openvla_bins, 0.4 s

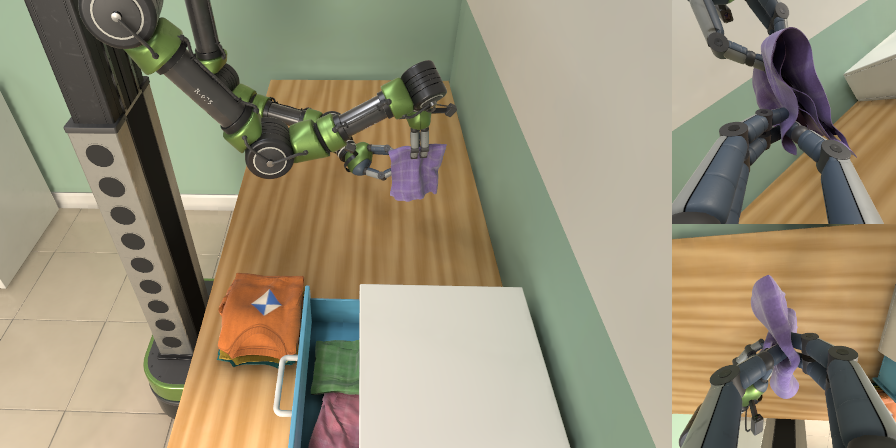R 197 -177 1246, 10 69 72, 2 72 -70, 0, tips 0 -4 141, 12 8 145, -12 8 145. L 163 -152 1326, 86 20 -46, -26 96 -7, 0, tips 0 4 146, 12 -3 147, -12 -4 148. Base. Camera 1765, -1 -74 -67

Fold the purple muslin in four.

128 128 128 128 128 128 0 128 128 128 128 128 128 128 128 128 123 120 127 175 119 124 1 128 128 128 128 128 128 128 128 128 128 128 128
